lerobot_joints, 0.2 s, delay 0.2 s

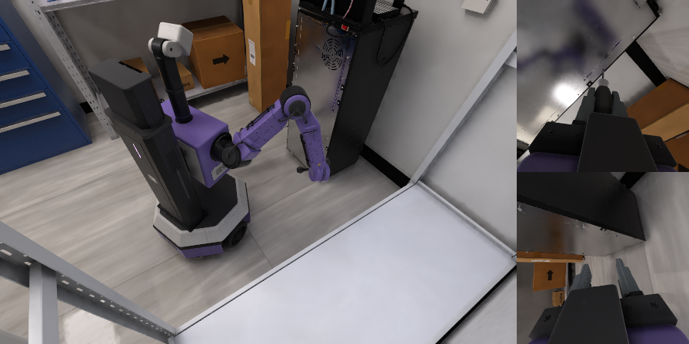R joints 145 25 -45 123 -100 76 57, 440 -445 419, 80 32 -50, -21 -64 -74, 47. L joints 41 21 87 72 -87 58 149, 591 1 241, 92 -38 0, 32 78 -54, 29. Torso joints 223. Base. Camera -403 -727 1312, 51 41 -76, 60 -80 -3
{"right_j1.pos": 145.0, "right_j2.pos": 24.8, "right_j3.pos": -44.8, "right_j4.pos": 123.1, "right_j5.pos": -100.1, "right_j6.pos": 76.1, "right_j7.pos": 57.1, "right_grip.pos": 50, "left_j1.pos": 41.3, "left_j2.pos": 20.6, "left_j3.pos": 87.5, "left_j4.pos": 71.5, "left_j5.pos": -86.8, "left_j6.pos": 57.7, "left_j7.pos": 148.7, "left_grip.pos": 31, "t1.pos": 222.5, "forward.pos": 0.0, "left.pos": 0.0, "turn_left.pos": 0.0}

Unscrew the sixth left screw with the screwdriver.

{"right_j1.pos": 145.1, "right_j2.pos": 24.7, "right_j3.pos": -44.9, "right_j4.pos": 123.2, "right_j5.pos": -100.2, "right_j6.pos": 76.1, "right_j7.pos": 57.2, "right_grip.pos": 50, "left_j1.pos": 42.0, "left_j2.pos": 20.5, "left_j3.pos": 86.2, "left_j4.pos": 71.2, "left_j5.pos": -87.4, "left_j6.pos": 58.7, "left_j7.pos": 99.0, "left_grip.pos": 21, "t1.pos": 221.9, "forward.pos": -0.1, "left.pos": 0.0, "turn_left.pos": 0.0}
